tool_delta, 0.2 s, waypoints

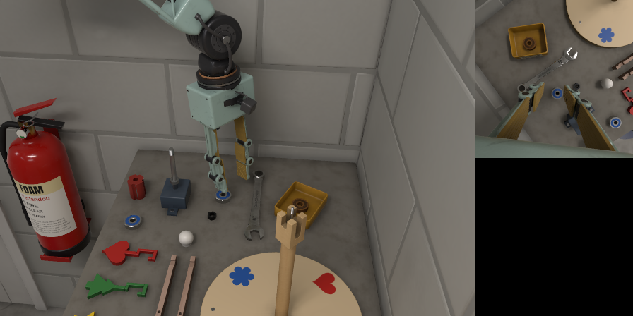R -12 678 795, 10 99 -7, -74 3 -67, 55. Base. Camera 756, 0 62 78, 100 0 0

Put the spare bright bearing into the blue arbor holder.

R483512516497489503500 B500500500
